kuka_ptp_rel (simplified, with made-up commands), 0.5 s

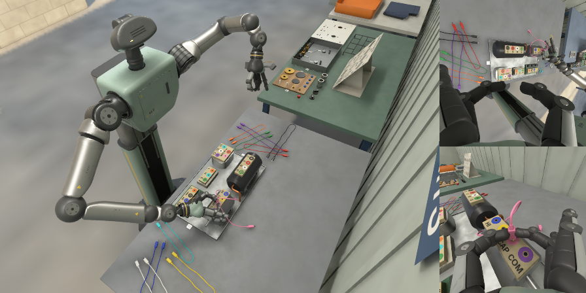R joints 32 65 -78 109 9 10 140, 516 -127 136, 56 79 -27, 82 -58 1, 6, tips 0 -14 128, 23 88 140, 0 10 131, -23 77 145. L joints 150 88 -120 122 -82 34 -136, 424 329 414, 23 -52 -83, -7 -85 52, 22, tips 0 21 129, 23 -103 129, 0 -19 130, -23 -100 132. Torso joints 816. Base. Camera 905 -640 1247, -38 54 -75, 84 55 -4

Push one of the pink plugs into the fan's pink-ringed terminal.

R: PTP_REL {A1 0.00, A2 -0.48, A3 -0.13, A4 -0.58, A5 -0.51, A6 -0.30, A7 -0.25}
R: GRIP(0.0)
R: SET_thumb({thumb_x 0.0, thumb_y 2.0, thumb_z -2.0})
R: SET_middle({middle_x 0.0, middle_y -1.9, middle_z -4.0})
L: PTP_REL {A1 -0.03, A2 -0.07, A3 -0.04, A4 -0.06, A5 0.06, A6 0.00, A7 0.00}
L: GRIP(22.4)
